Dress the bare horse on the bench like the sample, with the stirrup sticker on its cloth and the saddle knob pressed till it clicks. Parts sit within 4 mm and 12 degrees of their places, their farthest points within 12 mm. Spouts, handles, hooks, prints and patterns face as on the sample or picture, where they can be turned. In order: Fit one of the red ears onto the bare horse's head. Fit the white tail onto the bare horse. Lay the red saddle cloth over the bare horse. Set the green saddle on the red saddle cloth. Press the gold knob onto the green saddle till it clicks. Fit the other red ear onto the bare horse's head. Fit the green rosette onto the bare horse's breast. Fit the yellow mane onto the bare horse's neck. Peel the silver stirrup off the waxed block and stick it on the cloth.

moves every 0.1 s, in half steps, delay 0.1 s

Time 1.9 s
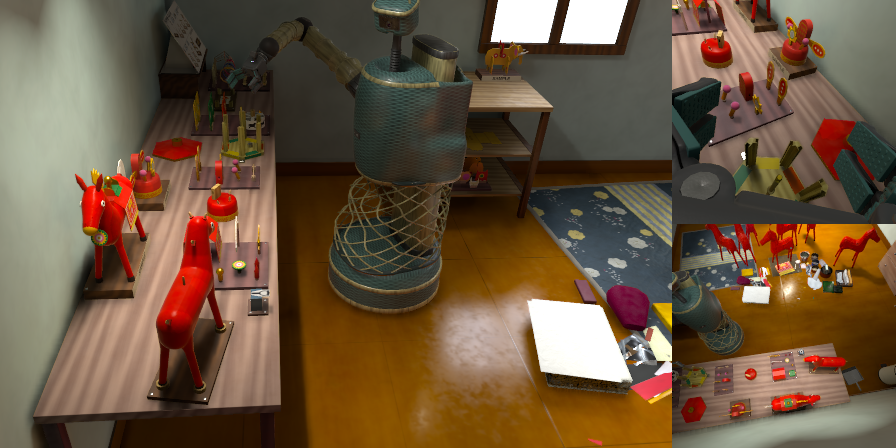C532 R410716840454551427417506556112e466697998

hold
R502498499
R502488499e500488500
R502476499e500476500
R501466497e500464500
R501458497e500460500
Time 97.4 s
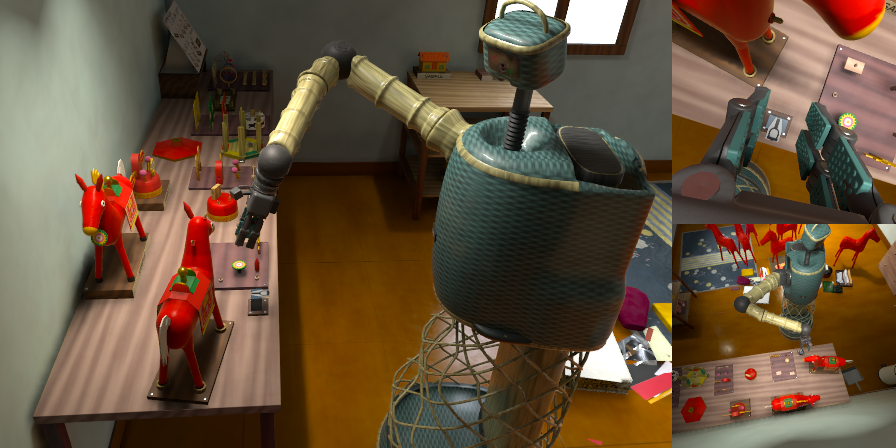C532 R448727586465593491484504599038e507639697

R508562593500488519500e556554590
R509560590498488520500e562556589
R510560587498488520500e567558586
R511564586499488522500
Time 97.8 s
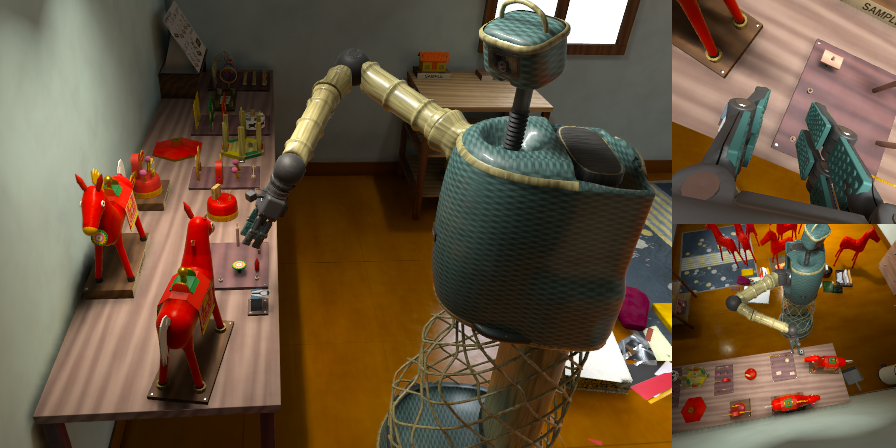C532 R449740605453587485475503597038e519650717

R512570583497488523500
R509574571498490520500
R504574554499492514500
R498564529499496510500
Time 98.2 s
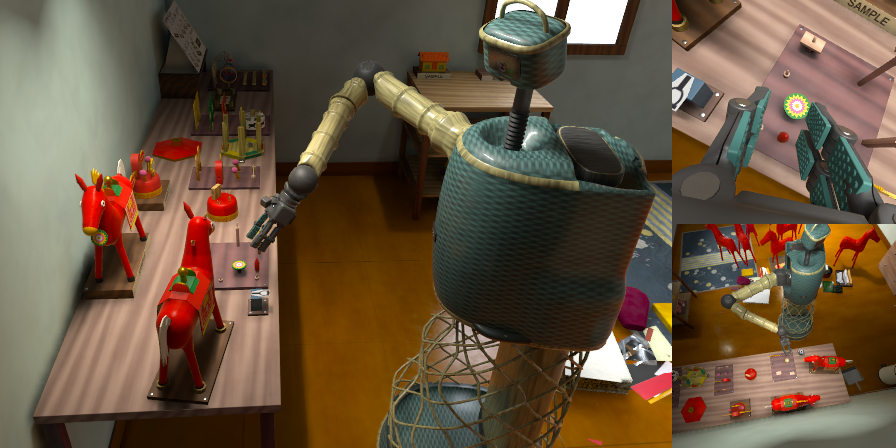C532 R451756622442579479467500594038e533664733

R495548512
R497526502
R499508498
hold
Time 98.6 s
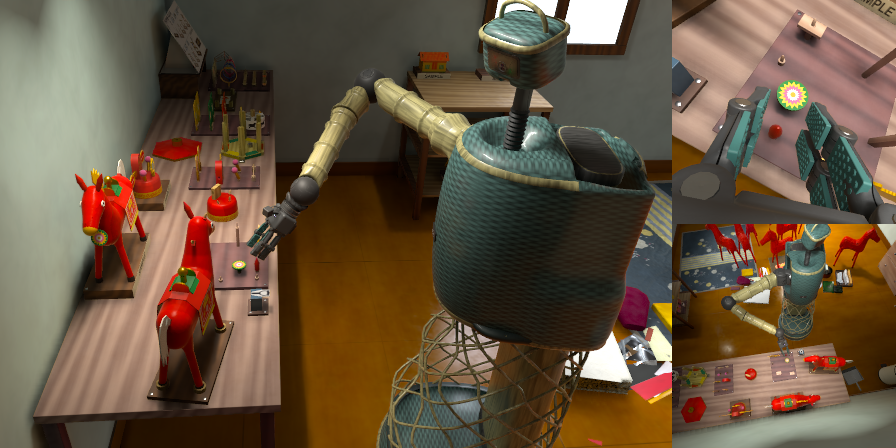C532 R450765625440577478466500594038e536671735

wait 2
R499500498
hold
R499500498
R499500498
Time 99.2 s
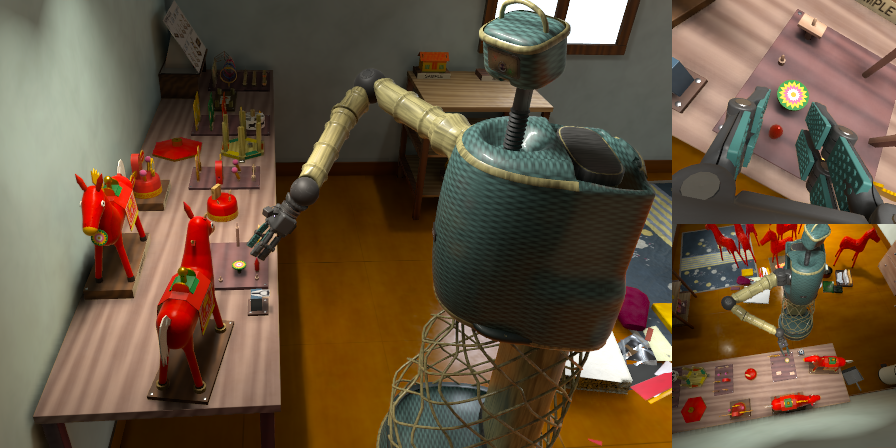C532 R450764625440577478466500594038e535671735

hold
hold
R499508498500498500500
R496518498
R494528497
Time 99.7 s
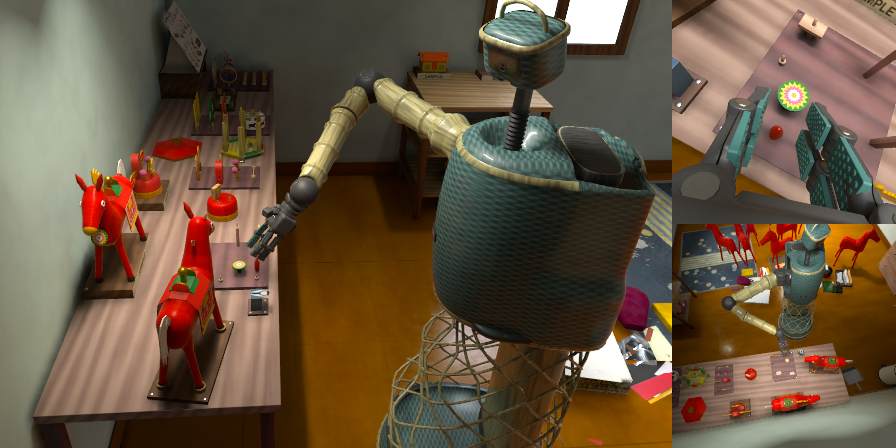C532 R450765624440577478465500594038e535672735

R492534498
R492534498
R494530497
R495522496
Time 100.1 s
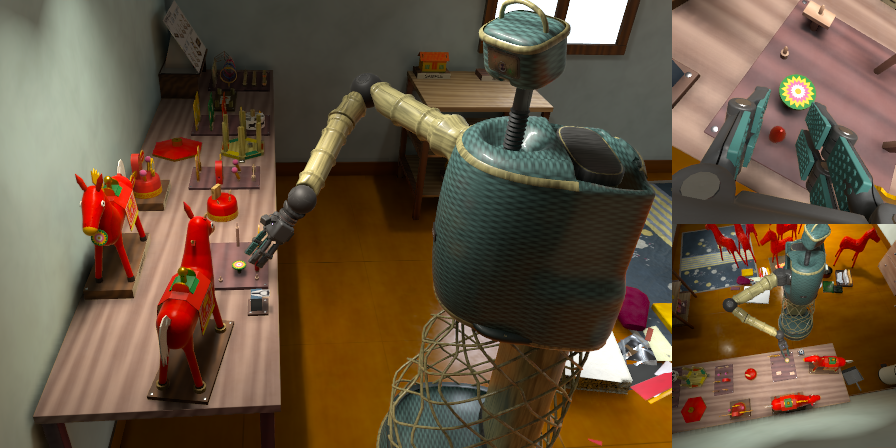C532 R448773624440577478465500594038e532676733

R498514497
hold
R500500500
R500498500500500500472
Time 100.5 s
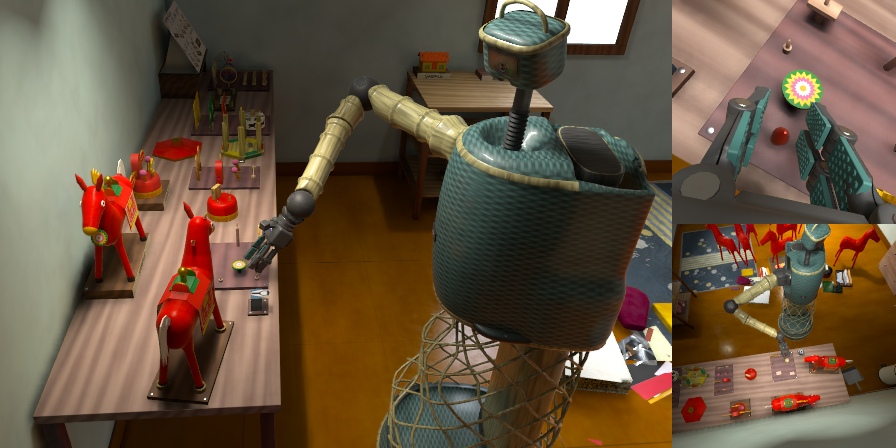C532 R448776624440577478465500594038e531677732

hold
R500500500
hold
hold
hold
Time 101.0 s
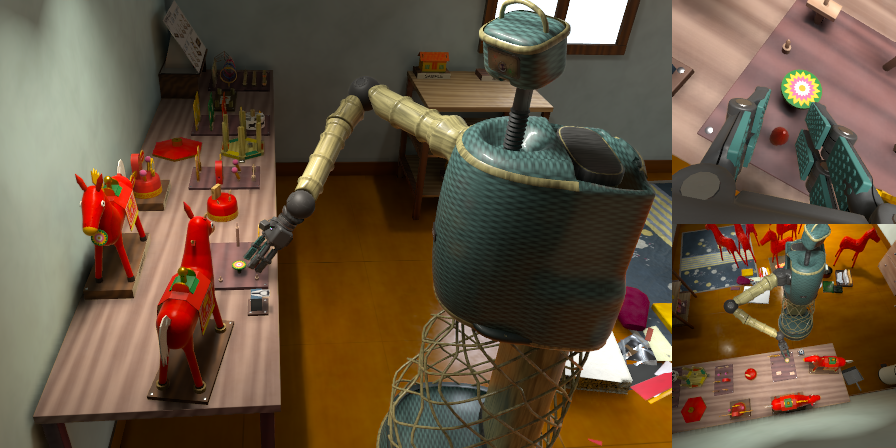C532 R448776624440577478465500594022e531677732

hold
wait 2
R501500497500500500494
hold
hold
